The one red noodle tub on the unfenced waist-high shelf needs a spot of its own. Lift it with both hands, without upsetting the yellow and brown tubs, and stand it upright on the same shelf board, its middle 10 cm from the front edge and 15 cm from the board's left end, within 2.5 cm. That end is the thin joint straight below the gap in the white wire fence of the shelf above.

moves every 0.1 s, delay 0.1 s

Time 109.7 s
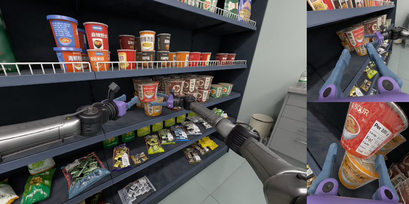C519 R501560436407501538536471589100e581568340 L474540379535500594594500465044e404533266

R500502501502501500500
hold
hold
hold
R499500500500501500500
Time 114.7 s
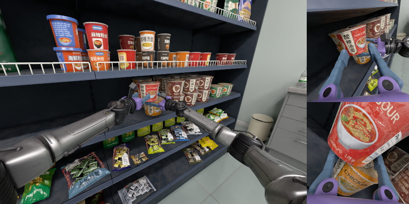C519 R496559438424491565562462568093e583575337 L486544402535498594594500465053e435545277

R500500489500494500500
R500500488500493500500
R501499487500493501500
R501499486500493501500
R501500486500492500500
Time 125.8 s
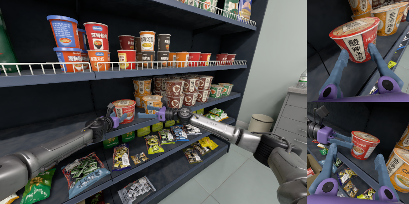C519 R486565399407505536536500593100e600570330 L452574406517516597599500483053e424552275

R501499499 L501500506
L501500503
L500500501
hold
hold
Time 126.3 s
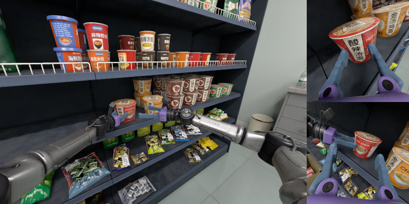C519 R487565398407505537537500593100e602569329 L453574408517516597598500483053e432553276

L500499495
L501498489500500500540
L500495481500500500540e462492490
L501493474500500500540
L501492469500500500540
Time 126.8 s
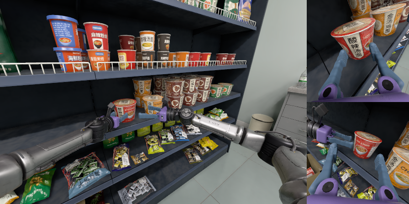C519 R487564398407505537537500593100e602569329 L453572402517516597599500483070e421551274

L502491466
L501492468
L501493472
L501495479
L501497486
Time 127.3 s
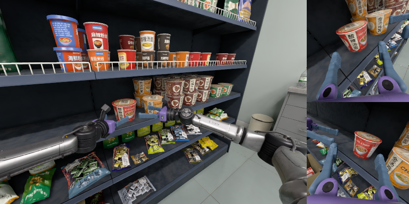C519 R487564398407505537537500593100e602569329 L454568385517516597599500483100e402545266

L501499493
L500500498
hold
hold
hold
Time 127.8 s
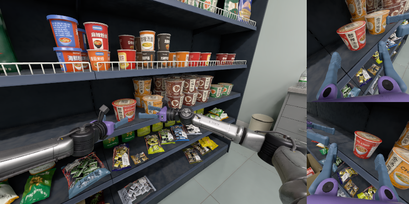C519 R487564398407505537537500593100e602569329 L454567382517516597599500483100e399544264

hold
hold
hold
hold
hold
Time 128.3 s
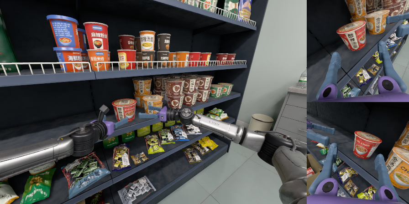C519 R487564398407505537537500593100e602569329 L454567382517516597599500483100e399544264

done
